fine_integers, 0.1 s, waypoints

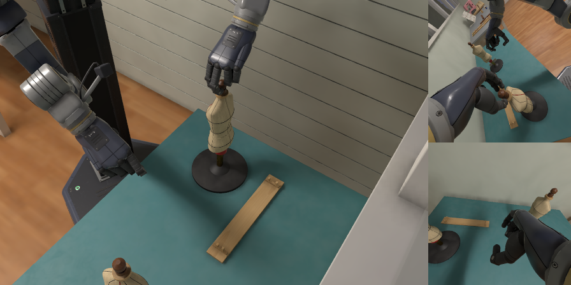R 491 -57 272, -4 42 -91, 100 9 0, 30, tips 16 16 107, 16 78 108, 6 44 74, -10 40 66, -22 40 59. L 432 194 340, -1 0 -100, -41 91 0, 26, tips 15 -26 124, 24 -67 125, 6 -67 125, -10 -41 64, -21 -39 59. Base. Camera 1048 -194 989, -55 33 -77, 51 86 1
49073,-5700,27244,-18840,-20591,-4179,2964,1595,1600,10687,1592,7767,10756,620,4361,7399,-1000,3992,6590,-2155,3955,5916,43197,19386,33981,6649,-30656,-46,2594,1547,-2640,12443,2380,-6720,12546,581,-6748,12500,-989,-4068,6384,-2140,-3898,5899,0,0,0

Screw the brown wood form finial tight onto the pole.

49181,-5705,27218,-18864,-20622,-4159,3007,1522,1590,10686,1626,7787,10794,621,4362,7411,-1005,3973,6568,-2086,3946,5842,43250,19270,33929,15951,-27040,-29,2543,1528,-2624,12444,2378,-6682,12544,581,-6783,12596,-989,-4067,6554,-2117,-3888,5925,-49,50,3
